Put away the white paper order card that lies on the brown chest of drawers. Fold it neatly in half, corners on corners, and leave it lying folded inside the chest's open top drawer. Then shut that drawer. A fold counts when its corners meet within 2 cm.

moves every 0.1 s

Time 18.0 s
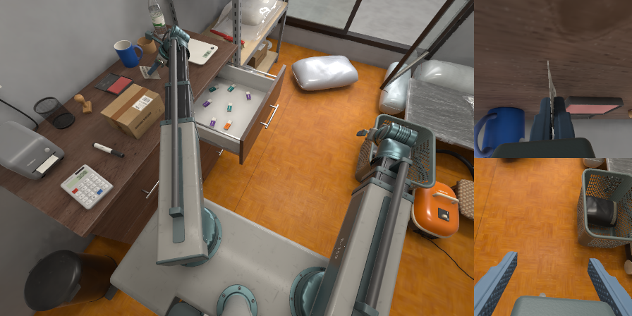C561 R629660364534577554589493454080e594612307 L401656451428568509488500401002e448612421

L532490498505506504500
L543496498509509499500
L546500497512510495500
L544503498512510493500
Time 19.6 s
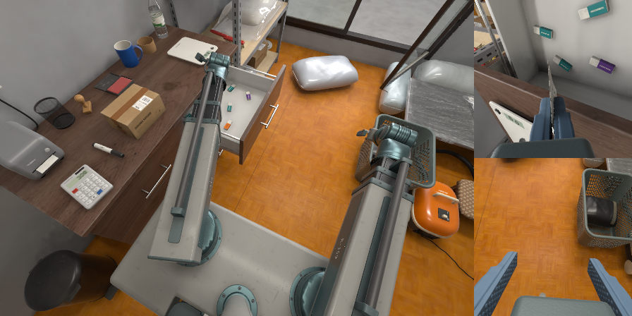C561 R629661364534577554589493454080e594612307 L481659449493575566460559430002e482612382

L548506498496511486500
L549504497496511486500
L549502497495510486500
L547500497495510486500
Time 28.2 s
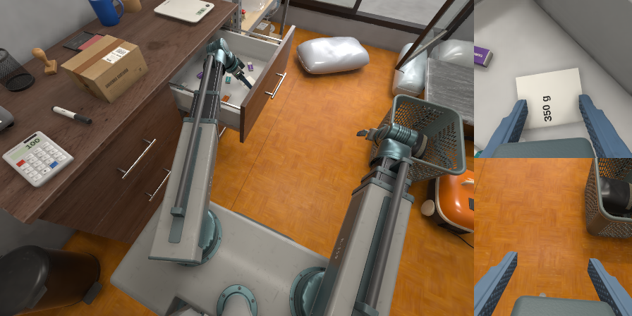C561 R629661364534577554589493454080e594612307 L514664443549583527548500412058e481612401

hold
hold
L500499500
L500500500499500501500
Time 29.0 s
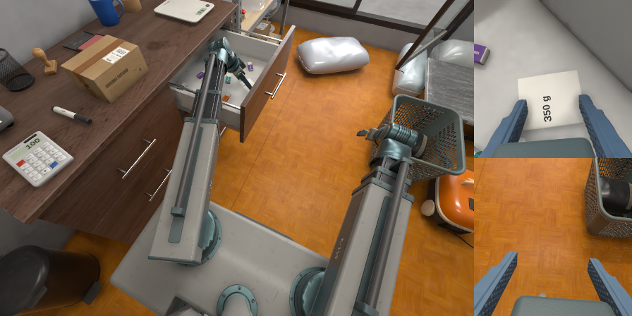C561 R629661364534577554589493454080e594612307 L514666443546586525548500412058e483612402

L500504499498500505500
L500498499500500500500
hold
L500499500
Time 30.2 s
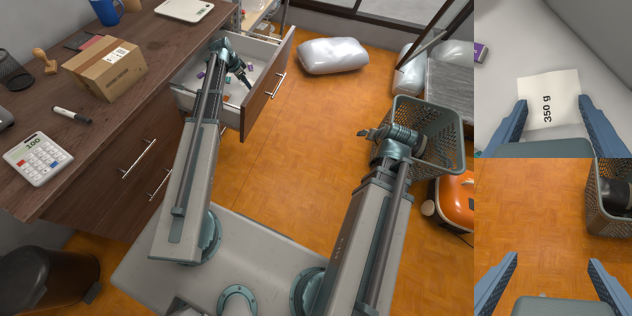C560 R629660364534577554589493454080e594612308 L514667443544587524548500412057e484612403

hold
hold
hold
L500497500501500499500
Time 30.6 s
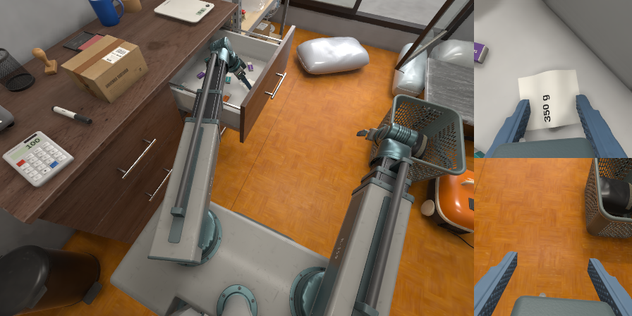C560 R629660364534577554589493454080e594612308 L514667443544586524548500412052e484612403

L500495500503500497500
L503491501504500495500
L505488502504500493500
L508485504505500491500
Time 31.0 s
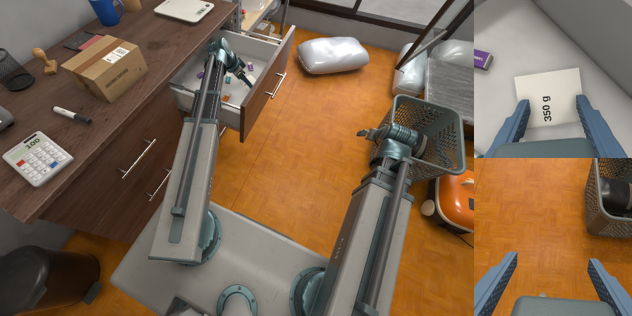C561 R629661364534577554589493454080e594612307 L515664443549583527548500412052e482612401

L509483504506500490500
L506488503
L502494501501500497500
hold
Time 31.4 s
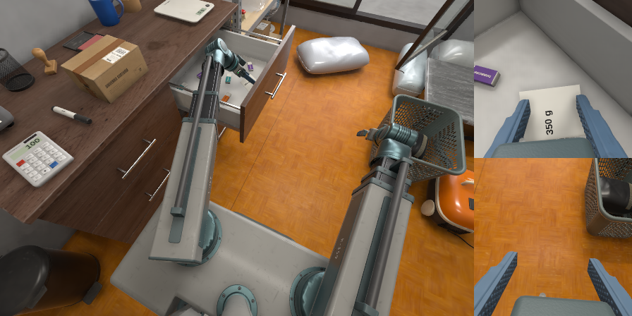C561 R629661364534577554589493454080e594612307 L518660445558575532548500412052e480612400

L500498499
hold
hold
L496501498500499502505
L492503497499497503500
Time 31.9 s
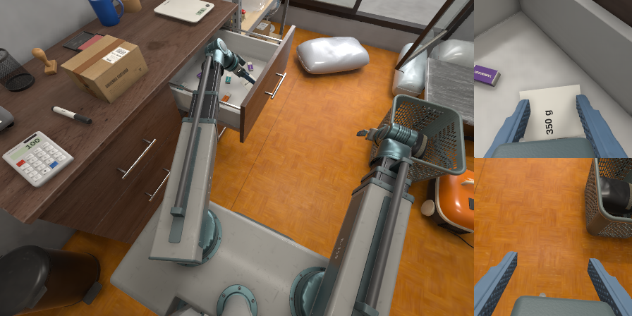C561 R629661364534577554589493454080e594612307 L518660445557576532549500413052e480612400

L492507497497497505500
L495509498496498507500
L498508498496499507500
L499506498497500505500
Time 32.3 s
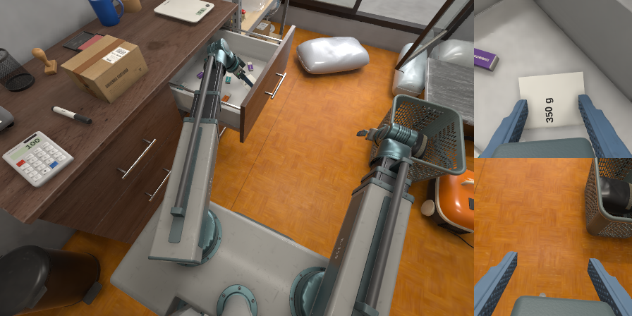C561 R629661364534577554589493454080e594612307 L515664444549582530552500414057e482612400

hold
L500500500
hold
L500499500500500500500
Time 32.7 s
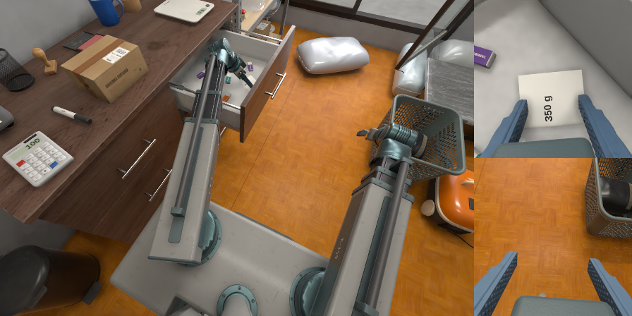C561 R629661364534577554589493454080e594612307 L515665444547583529551500414057e483612401

hold
L500499499500500501500
L500500499499500501500
L500502499498500502500
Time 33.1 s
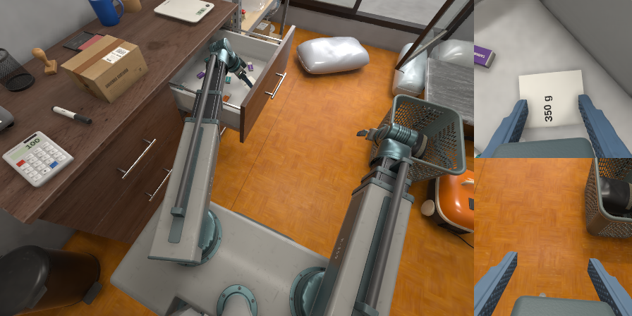C561 R629661364534577554589493454080e594612307 L515665444546584528551500414057e483612402

L500503500498500503500
L500503499498500504500
L500503499498500504500
L500498499500500500500
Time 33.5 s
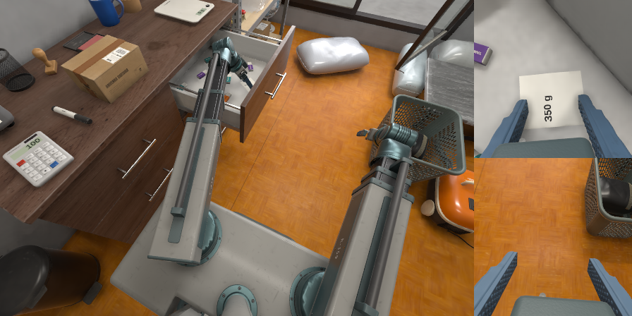C560 R629660364534577554589493454080e594612308 L515667444542587525552500414057e486612404

hold
hold
hold
hold
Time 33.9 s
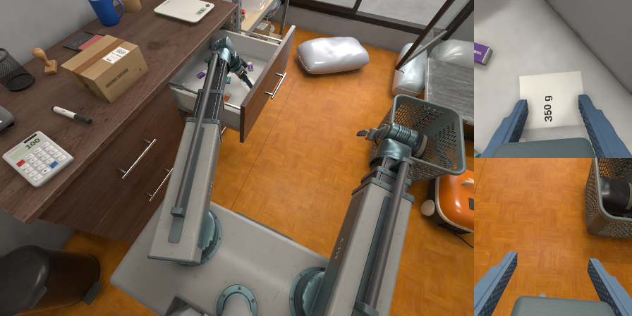C561 R629661364534577554589493454080e594612308 L515667444544586526552500414057e485612403

hold
L500499500
L500500500500500501491
hold
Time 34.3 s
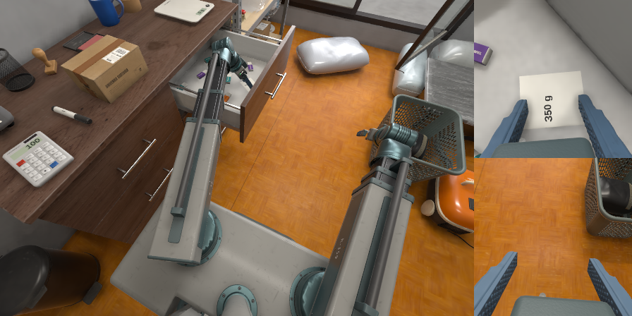C560 R629660364534577554589493454080e594612308 L515667444543586526552500414057e485612403

hold
hold
hold
hold
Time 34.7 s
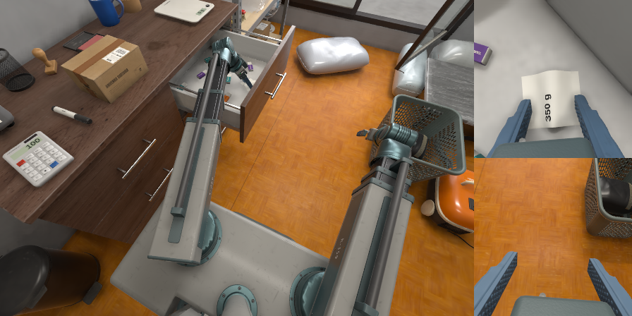C560 R629660364534577554589493454080e594612308 L515667444543587526552500414048e485612403

hold
hold
L500498500501500500500
L500496500503500498500
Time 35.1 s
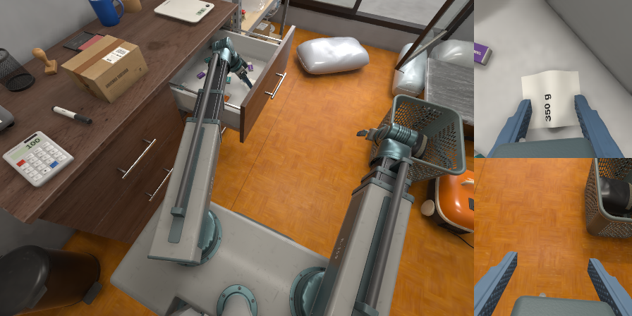C560 R629660364534577554589493454080e594612308 L515667444543586526552500414048e485612403

L502492502504500495503
L505488503505500493500
L508485504506500491500
L509484505506500491500
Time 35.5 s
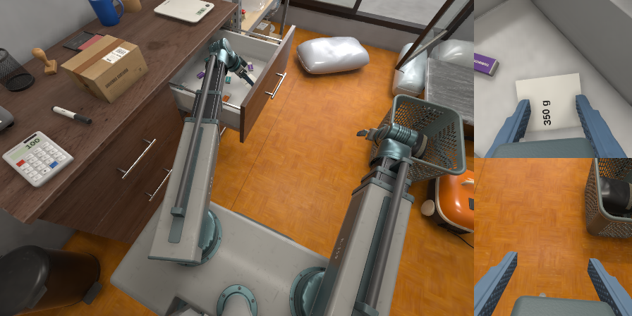C561 R629661364534577554589493454080e594612307 L518663445551580532551501414051e483612401

L506488503504500494500
hold
hold
hold
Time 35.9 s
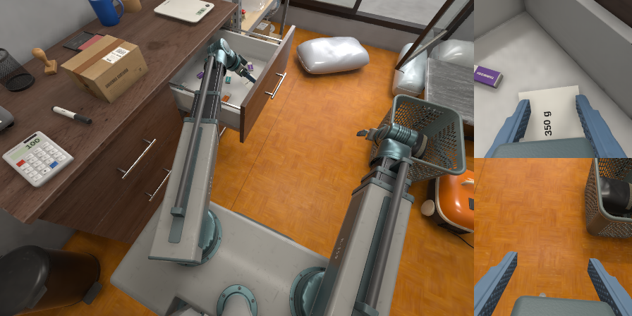C561 R629661364534577554589493454080e594612307 L519660446556576534552501414051e482612400

hold
hold
L495499498499498500506
L491502497498497501500
L491506497497497504500
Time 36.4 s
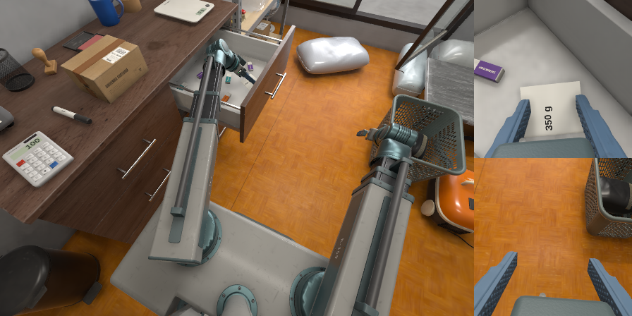C561 R629661364534577554589493454080e594612307 L517661446554577534554500416051e481612399

L494509498496498506500
L497508499496499506500
L499506500497499505500
hold
